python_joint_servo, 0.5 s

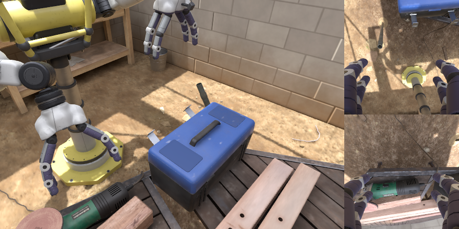R joints 105 36 -110 95 -104 64 164, 887 -255 111, 47 1 -88, 13 99 8, 192, tips 29 -109 234, 29 108 235, -29 108 235, -29 -108 235. L joints 122 36 -104 87 -65 97 -41, 720 297 357, 0 0 -100, 0 -100 0, 202, tips 29 117 235, 29 -117 235, -29 -117 235, -29 117 235. Torso joints 560. Camera 1462 -378 749, -58 53 -62, 67 74 1
right.servo_j([1.830, 0.621, -1.912, 1.664, -1.821, 1.116, 2.859])
right.gripper.move(0.192)
right.move_thumb(0.029, -0.109, 0.234)
right.move_index(0.029, 0.108, 0.235)
right.move_middle(-0.029, 0.108, 0.235)
right.move_ring(-0.029, -0.108, 0.235)
left.servo_j([2.132, 0.632, -1.812, 1.519, -1.130, 1.696, -0.710])
left.gripper.move(0.202)
left.move_thumb(0.029, 0.117, 0.235)
left.move_index(0.029, -0.117, 0.235)
left.move_middle(-0.029, -0.117, 0.235)
left.move_ring(-0.029, 0.117, 0.235)
torso.move(0.560)

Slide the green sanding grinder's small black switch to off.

right.servo_j([1.789, 0.585, -1.899, 1.557, -1.755, 1.113, 2.773])
right.move_index(0.029, 0.109, 0.234)
right.move_middle(-0.029, 0.109, 0.234)
right.move_ring(-0.029, -0.109, 0.234)
left.servo_j([2.133, 0.633, -1.811, 1.520, -1.130, 1.696, -0.709])
